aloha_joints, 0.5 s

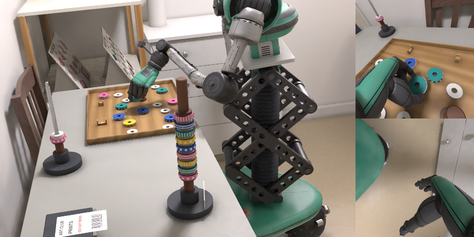R joints 37 68 -121 99 -158 35 -73, 7 -357 518, -69 16 -70, 60 -42 -69, 96, tips 15 -12 123, 21 106 124, 4 106 125, -13 107 122, -28 104 102. L joints 30 25 -49 114 -8 -101 108, 492 109 815, 31 -20 -93, -56 -83 -1, 26, tips 15 -18 124, 15 -74 125, 6 -44 70, -10 -40 62, -21 -39 56. Torso joints 240. Base. Camera 242 1763 1460, 5 -91 -41, -100 -2 -7
[0.527, 0.440, -0.847, 1.991, -0.141, -1.761, 1.893, 0.27, 0.015, -0.018, 0.124, 0.015, -0.074, 0.125, 0.006, -0.044, 0.070, -0.010, -0.040, 0.062, -0.021, -0.039, 0.056, 0.639, 1.184, -2.115, 1.721, -2.756, 0.606, -1.270, 1.00, 0.015, -0.012, 0.123, 0.021, 0.106, 0.124, 0.004, 0.106, 0.125, -0.013, 0.107, 0.122, -0.028, 0.104, 0.102, 0.240, 0.000, 0.000, 0.000]

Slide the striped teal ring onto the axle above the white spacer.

[0.588, 0.607, -0.589, 2.058, 0.081, -1.796, 1.749, 0.12, 0.016, -0.025, 0.123, 0.015, -0.067, 0.124, 0.006, -0.044, 0.066, -0.010, -0.041, 0.058, -0.021, -0.040, 0.053, 0.639, 1.183, -2.115, 1.719, -2.756, 0.606, -1.269, 1.00, 0.015, -0.012, 0.123, 0.021, 0.106, 0.124, 0.004, 0.106, 0.125, -0.013, 0.107, 0.122, -0.028, 0.104, 0.102, 0.240, 0.000, 0.000, 0.000]
